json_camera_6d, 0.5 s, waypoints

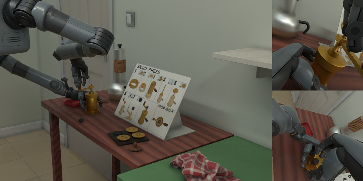R -289 -34 1815, 5 99 10, 23 -11 97, 44, tips 17 16 123, 26 77 125, 6 77 125, -13 40 66. L -232 77 1886, 54 64 -54, -79 17 -59, 90, tips 17 7 123, 28 -100 125, 6 -100 125, -13 -40 67. Base. Camera 616, 0 -96 -27
{"right": {"position": [-0.289, -0.034, 1.815], "rotation": [-0.973, 0.028, 0.230, 0.226, -0.114, 0.968], "gripper": 0.044, "thumb": [0.017, 0.016, 0.123], "index": [0.026, 0.077, 0.125], "middle": [0.006, 0.077, 0.125], "ring": [-0.013, 0.040, 0.066]}, "left": {"position": [-0.232, 0.077, 1.886], "rotation": [0.289, -0.748, -0.597, -0.787, 0.169, -0.593], "gripper": 0.090, "thumb": [0.017, 0.007, 0.123], "index": [0.028, -0.100, 0.125], "middle": [0.006, -0.100, 0.125], "ring": [-0.013, -0.040, 0.067]}, "base": [0.000, 0.000, 0.000]}

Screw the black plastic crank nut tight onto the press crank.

{"right": {"position": [-0.259, -0.068, 1.794], "rotation": [-0.993, 0.029, 0.113, 0.109, -0.132, 0.985], "gripper": 0.045, "thumb": [0.017, 0.016, 0.123], "index": [0.026, 0.077, 0.125], "middle": [0.006, 0.077, 0.125], "ring": [-0.013, 0.041, 0.066]}, "left": {"position": [-0.232, 0.077, 1.886], "rotation": [0.289, -0.748, -0.597, -0.787, 0.169, -0.593], "gripper": 0.090, "thumb": [0.017, 0.007, 0.123], "index": [0.029, -0.100, 0.125], "middle": [0.006, -0.101, 0.125], "ring": [-0.013, -0.040, 0.067]}, "base": [0.000, 0.000, 0.000]}
